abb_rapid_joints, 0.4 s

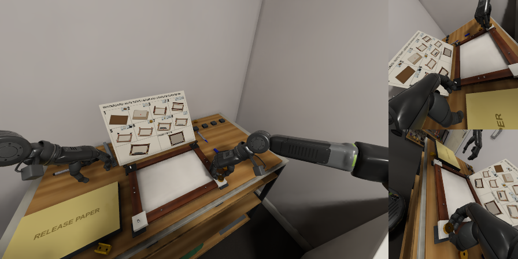R joints 100 47 -105 103 112 -45 -38, 464 -112 53, 1 0 -100, 14 99 0, 11, tips 10 35 122, 23 64 125, 6 57 122, -10 42 56, -22 41 51. L joints 96 88 -85 116 99 -58 -11, 423 350 135, 0 0 -100, -79 61 0, 51, tips 15 -13 124, 24 -80 126, 6 -80 126, -10 -40 66, -21 -39 60. Torso joints 229. Base. Head 0 30. Camera 138 1 532, 81 0 -59, 0 -100 0
T_ROB_R: MoveAbsJ [99.8,47.0,-105.4,102.8,111.8,-45.1,-38.0], vmax, fine, tool0;
T_ROB_R: g_MoveTo 10.9;
T_ROB_R: Set_thumb [9.6,34.8,122.2];
T_ROB_R: Set_index [23.3,64.1,125.0];
T_ROB_R: Set_middle [5.7,57.2,122.1];
T_ROB_R: Set_ring [-10.4,42.4,56.2];
T_ROB_R: Set_little [-21.7,41.5,51.1];
T_ROB_L: MoveAbsJ [96.0,88.1,-85.2,116.2,98.7,-57.9,-10.9], vmax, fine, tool0;
T_ROB_L: g_MoveTo 51.3;
T_ROB_L: Set_thumb [14.9,-13.3,124.0];
T_ROB_L: Set_index [23.7,-79.5,125.5];
T_ROB_L: Set_middle [6.2,-79.6,125.6];
T_ROB_L: Set_ring [-10.2,-40.4,65.6];
T_ROB_L: Set_little [-21.2,-39.2,59.7];
Set_torso [229.4];
Set_base [0.0,0.0,0.0];
Set_head [-0.1,30.0];

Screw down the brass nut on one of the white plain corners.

T_ROB_R: MoveAbsJ [103.0,47.8,-109.9,106.8,106.9,-40.0,-27.5], vmax, fine, tool0;
T_ROB_R: g_MoveTo 0.2;
T_ROB_R: Set_thumb [16.2,47.6,118.9];
T_ROB_R: Set_index [22.2,53.9,122.8];
T_ROB_R: Set_middle [5.7,55.9,121.8];
T_ROB_R: Set_ring [-10.5,42.1,56.2];
T_ROB_R: Set_little [-21.1,40.7,51.7];
T_ROB_L: MoveAbsJ [95.9,88.2,-85.3,116.3,98.6,-57.7,-10.9], vmax, fine, tool0;
T_ROB_L: Set_thumb [14.8,-13.3,124.0];
T_ROB_L: Set_index [23.7,-78.9,125.6];
T_ROB_L: Set_middle [6.1,-78.9,125.6];
T_ROB_L: Set_ring [-10.3,-40.5,65.3];
T_ROB_L: Set_little [-20.8,-39.3,59.8];
Set_torso [230.3];
Set_base [-0.1,0.0,0.0];
Set_head [-0.2,29.9];
